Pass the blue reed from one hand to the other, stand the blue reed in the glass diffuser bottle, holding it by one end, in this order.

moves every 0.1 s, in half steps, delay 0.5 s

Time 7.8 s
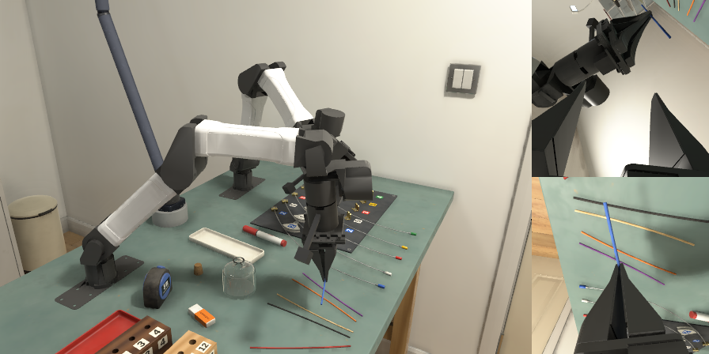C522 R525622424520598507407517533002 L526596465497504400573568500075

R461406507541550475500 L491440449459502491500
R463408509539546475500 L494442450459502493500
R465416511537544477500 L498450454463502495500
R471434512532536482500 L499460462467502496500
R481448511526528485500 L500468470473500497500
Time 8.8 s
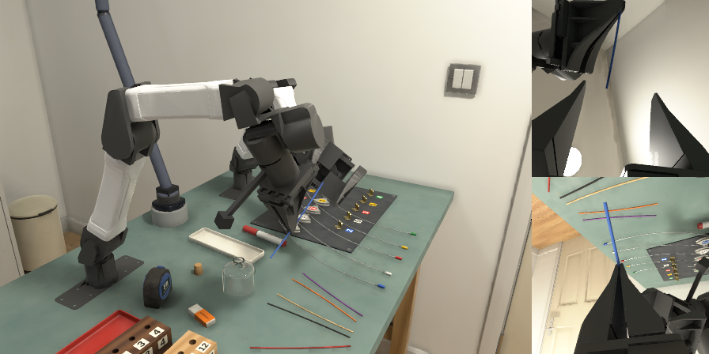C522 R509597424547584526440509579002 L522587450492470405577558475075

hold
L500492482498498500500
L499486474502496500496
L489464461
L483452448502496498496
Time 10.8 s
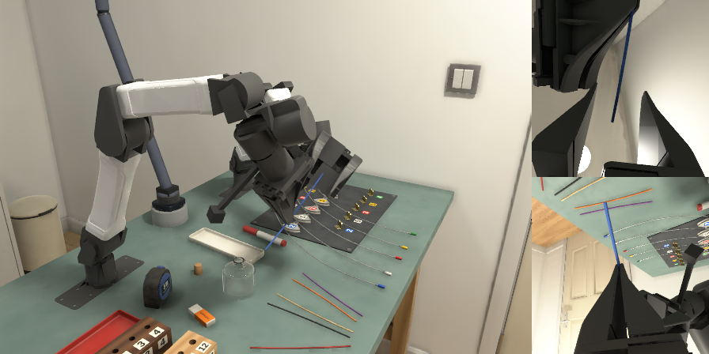C522 R509595425549582529444505583002 L519577436492465407578556473047

L504516485504498501496
hold
L504516485504498501496
hold
L504516485504498501496
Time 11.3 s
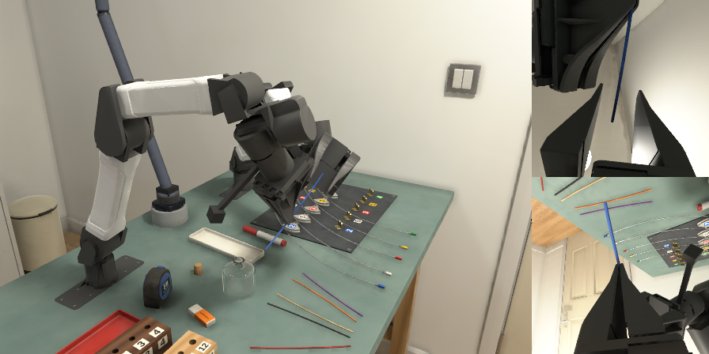C522 R508595425549582529444505583002 L519576436492465407579555473039

hold
L504516485504498501496
hold
L504516485504498501496
hold
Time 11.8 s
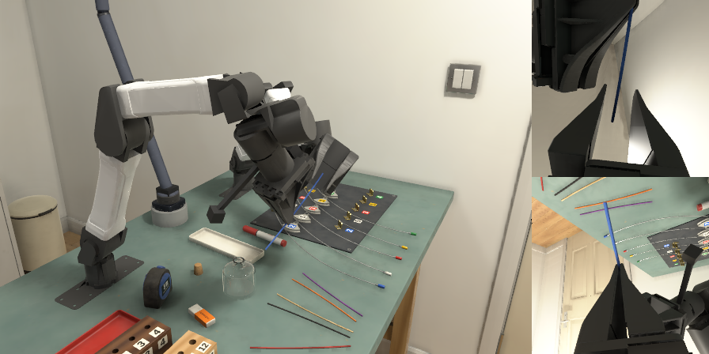C522 R508595425549582529444505583002 L519576436492465407579555473027

L504516485504498501496
hold
L504516485504498501496
hold
L504516485504498501497
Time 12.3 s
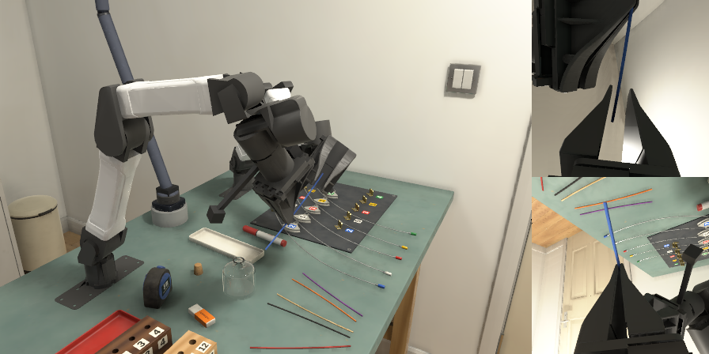C522 R508595425549582529444505583002 L519576436492465407579555473019

hold
L504516485504498501497
hold
hold
hold
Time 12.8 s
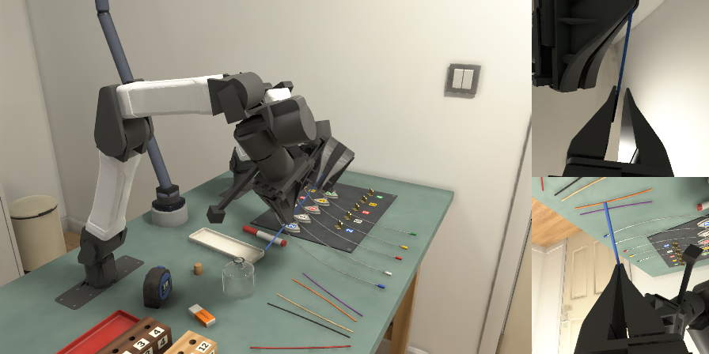C522 R509595425550582528444505583002 L519576436492465407579555473006

R493486505503502496532
hold
hold
hold
R494484503
hold
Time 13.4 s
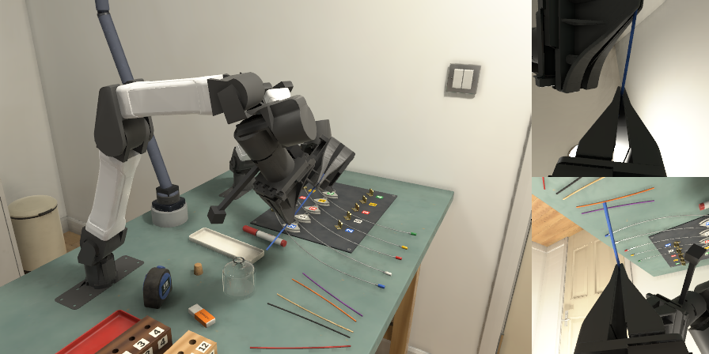C522 R509595424550582528444506583002 L518576436492465407579555472002

R490478501501500496515
R482466500499498494500
R469454494 L501516492506496499500
R456446486499498496500 L490510501512494496500
R440448475498502500500 L476508505517490492500
R427460469495506505500 L461508509526484486500
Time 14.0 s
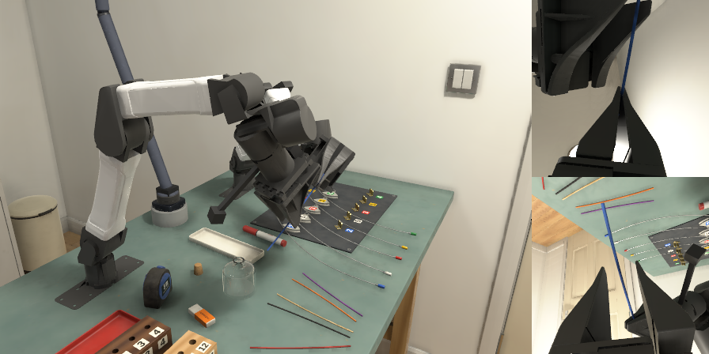C522 R509595424550582528444506583045 L518576436492465407579555472002

R423478470493510509500 L444502515534480480500
R428490471493516509500 L434488521537476473500
R431506469493520511500 L434474523538474467500
R431516465494524513500 L440464522538470465500
R432518460492526513500 L448474519540466465500
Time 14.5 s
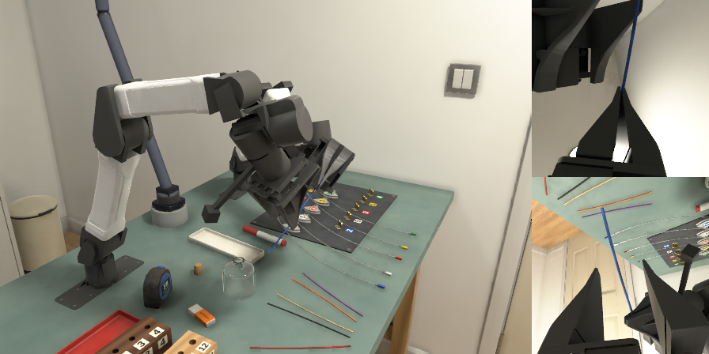C522 R505593421549583528445505583049 L518578435493468405580555476002

R428518459492528513500 L454492516546464464500
R428516459489528511500 L458502516548462466500
R426514459489528511500 L458502522550462463500
R428514461489528511500 L461510525550462463500
R431514463489526511500 L463524525552464465500
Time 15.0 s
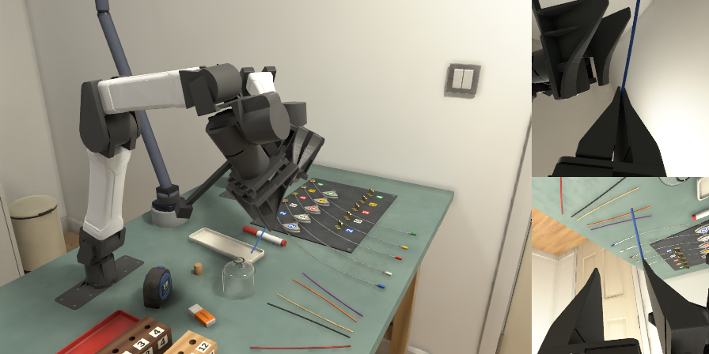C522 R494594417546586523452503588049 L503572437499484401588546491002

R437512466489524511500 L467530524552466465500
R444510469491522509500 L469530524552466465500
R452506474491518507500 L477532521548468468500
R463504479493516505500 L486544518545472472500
R474500483492512503500 L500556518
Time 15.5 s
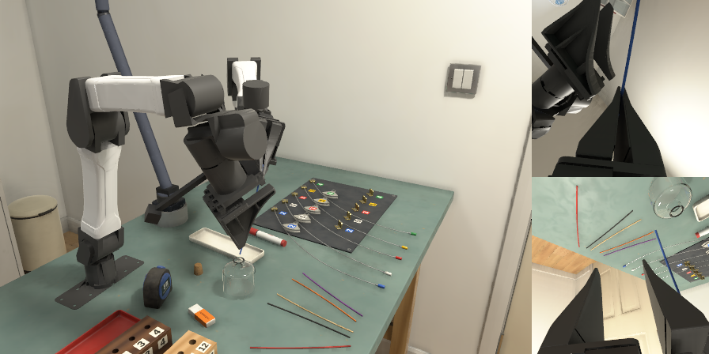C522 R482599411540590515464500593049 L490574437513508401594530515002

L512556517532484484500
R489496489
hold
hold
L501518494501498496500
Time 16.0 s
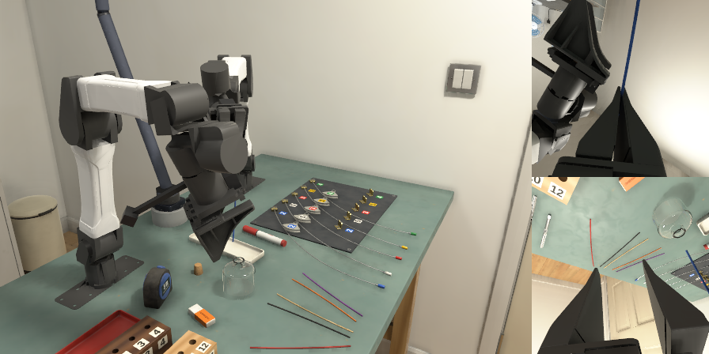C522 R474602408534593510473499596049 L481572439528523407594512531002

L493524489497500494500
L491524489493500493500
L491524491491500491500
L492516497489500489500
L494498499484500488500
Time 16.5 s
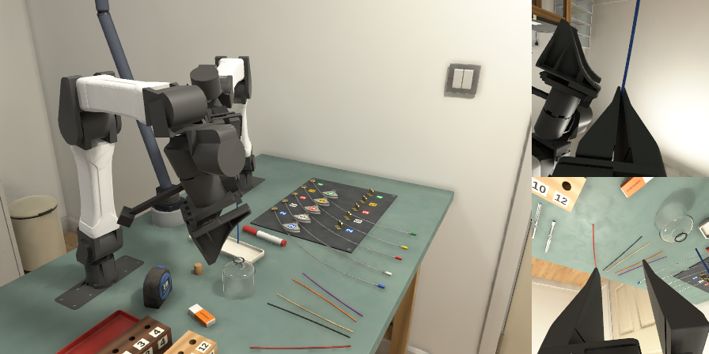C522 R473602407533594509474500597049 L482578441533531411593505536002

L496482501482498488500
L499470504
hold
hold
L503464508487498496500
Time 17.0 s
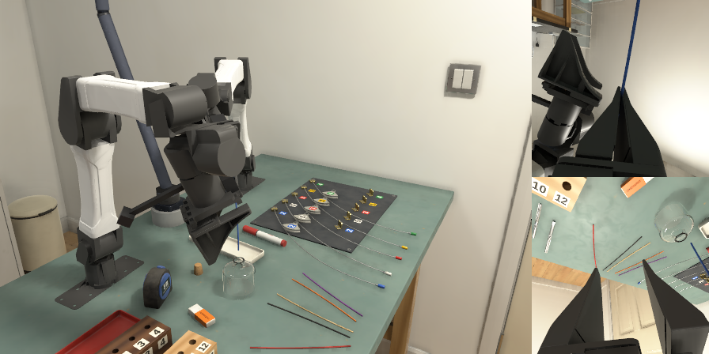C522 R473602407533594509474500597049 L480583440533529410594502535002

hold
hold
L498490502494498497500
L495512495496500497500
L497530492498500498500
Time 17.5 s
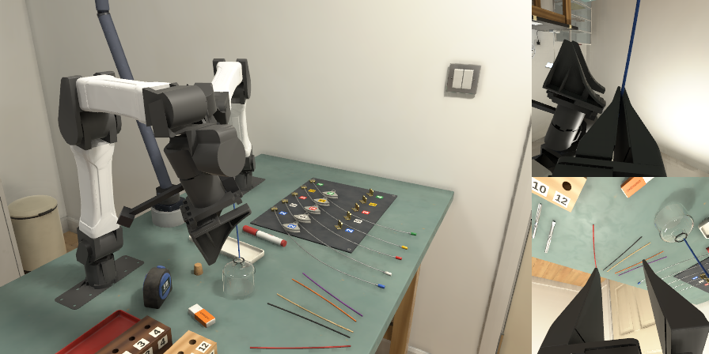C522 R473602407533594509474500597049 L480584439534525410594500535002

L501550494500500498500
L505572493504500498500
L509592495
L509600493
L507602491504502498500
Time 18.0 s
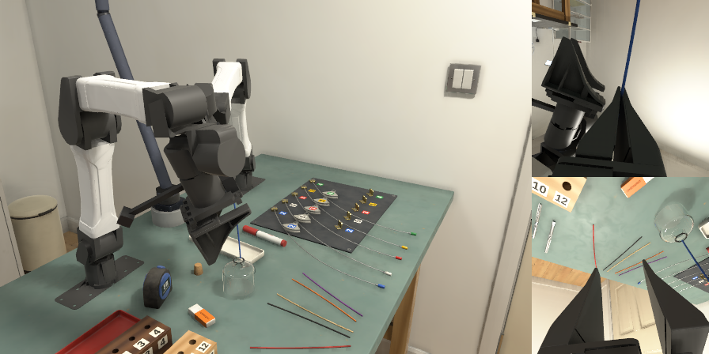C522 R473602407533594509474500597049 L480584439534523409593500536002

L507590491
L507570491
L507548489498504500500
L505536489
hold
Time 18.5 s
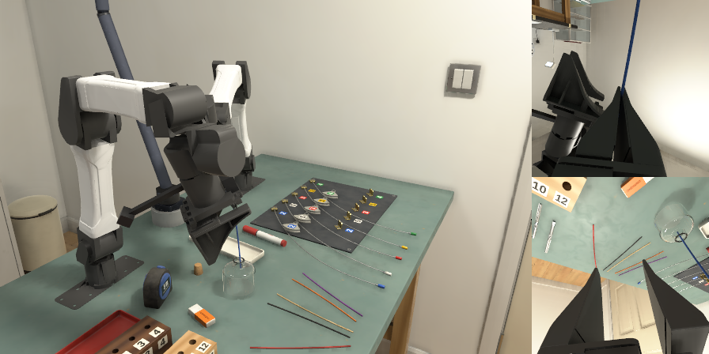C522 R473602407533594509474500597049 L480594440535524409593500536002

L503534494
hold
hold
L501534496504502498536
hold
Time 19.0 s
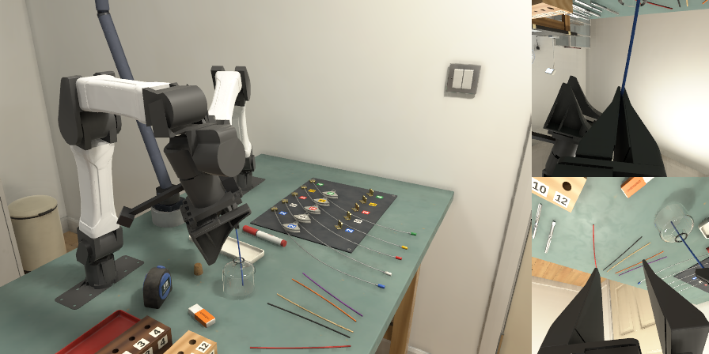C522 R473602407533594509474500597049 L481602439535524409593500536002

hold
hold
L502528500504502498522
L500502512500500500500
L494478531496498501500
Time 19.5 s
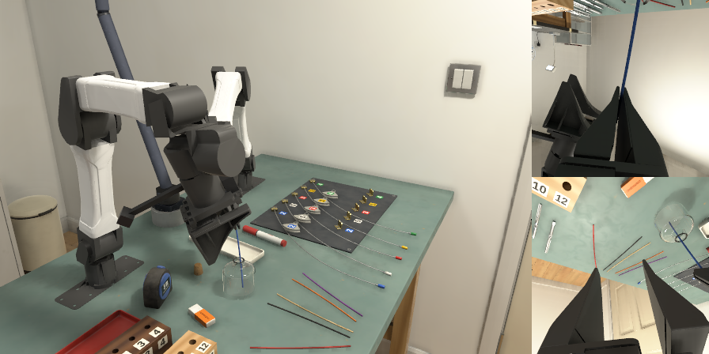C522 R473602407533594509474500597049 L481602439534523409594501535027

L486480562500496502500
L478478592504496501500
L470466609
L466462611500496502500
L474474596
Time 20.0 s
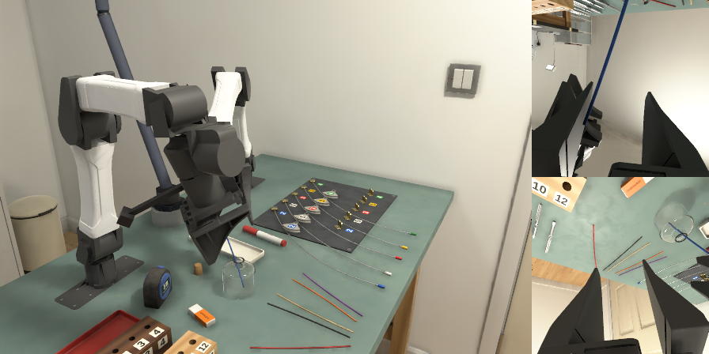C522 R473602407533594509474500597049 L481602439534524409594500535060

L488490576
L498502551
hold
hold
hold
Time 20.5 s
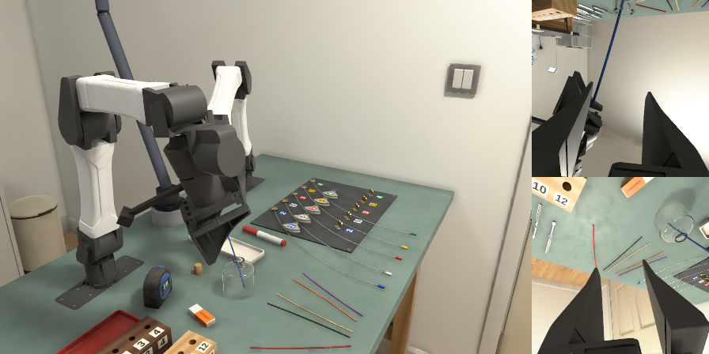C522 R473602407533594509474500597049 L475599453533525409594500534060

L503504520
hold
hold
hold
hold
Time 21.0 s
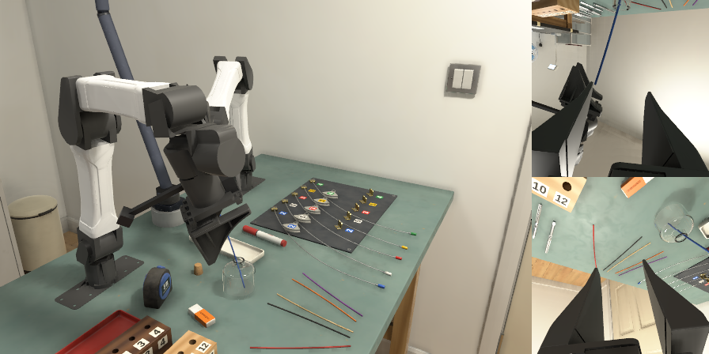C522 R473602407533594509474500597049 L474598458534525410593500536060

hold
hold
hold
hold
hold
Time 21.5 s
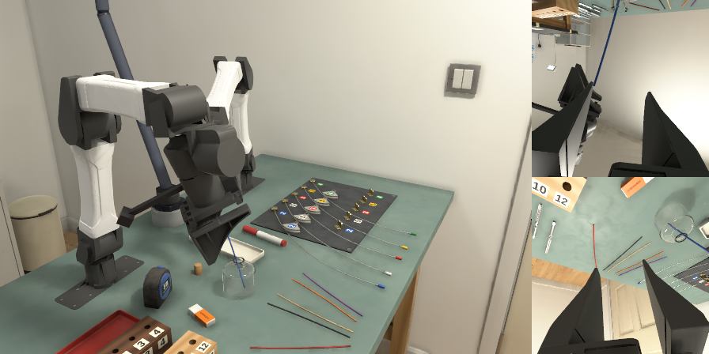C522 R473602407533594509474500597049 L474598458535525410593500536060

hold
R493492493
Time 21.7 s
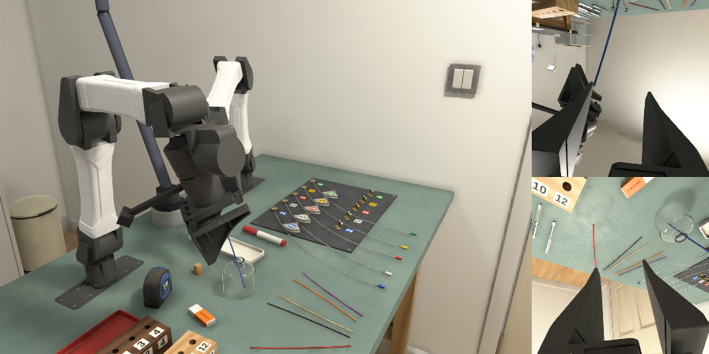C522 R473602407533594509474500597049 L474598458535525410593500536060

done
